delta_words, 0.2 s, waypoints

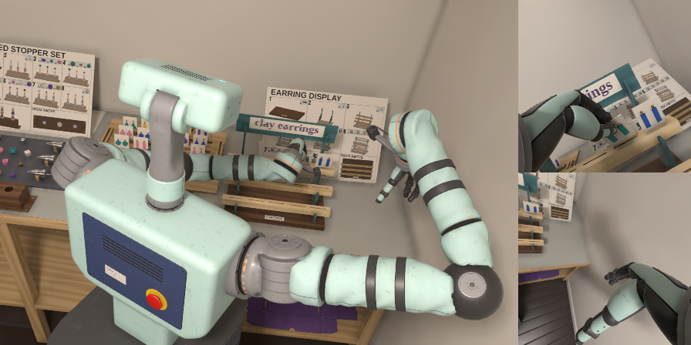R 369 667 731, -23 96 -13, 83 27 50, 81, tips 13 -10 103, 18 89 104, 3 90 105. L 235 881 1118, 37 79 49, 4 52 -86, 0, tips 14 -34 105, 19 -43 105, 4 -44 105. Base. Camera 1089, 7 65 76, 99 -11 0

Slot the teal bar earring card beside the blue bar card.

R right 0 L down 4 away 2 tipaway 0t502489496i498506498m500503499 B500500500
